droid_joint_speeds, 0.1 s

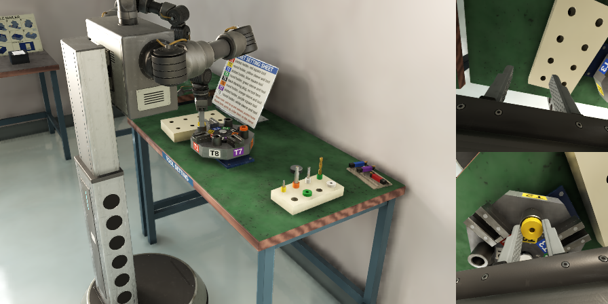R joints 92 -17 -112 97 -67 -1 49, 365 86 127, 0 0 -100, 42 91 0, 32. L joints 114 57 -122 118 -74 6 -34, 440 399 232, 0 0 -100, -3 -100 0, 58. Torso joints 815. Base. Camera -513 -1501 889, 48 75 -45, 84 -54 0

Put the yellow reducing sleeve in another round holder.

[0.00, 0.00, 0.00, 0.00, 0.00, 0.00, 0.00, 0.58, 0.00, 0.00, 0.00, 0.00, 0.00, 0.00, 0.00, 0.47, 0.000, 0.000, 0.000, 0.00]
